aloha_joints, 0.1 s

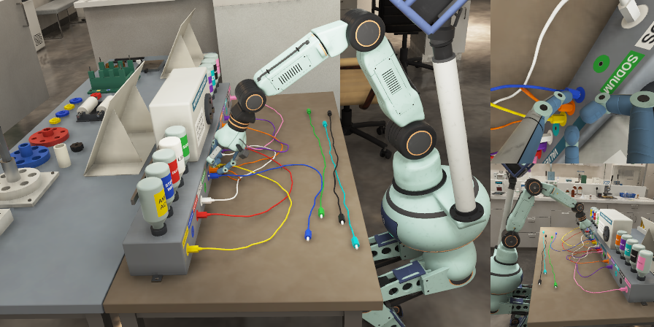R joints -4 6 100 -13 33 23, 581 13 72, 46 -8 -88, 87 -15 47, 15, tips 0 -8 150, 17 10 108, -17 9 108. Torso joints 12. Base. Camera 560 1313 767, -4 -88 -47, -99 9 -9
[-0.076, 0.101, 1.751, -0.231, 0.584, 0.406, 0.11, 0.000, -0.008, 0.150, 0.017, 0.010, 0.108, -0.017, 0.009, 0.108, 0.012, 0.000, 0.000, 0.000]

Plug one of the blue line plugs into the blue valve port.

[-0.071, 0.119, 1.729, -0.228, 0.580, 0.398, 0.01, 0.000, 0.001, 0.146, 0.017, 0.009, 0.109, -0.017, 0.009, 0.108, 0.012, 0.000, 0.000, 0.000]
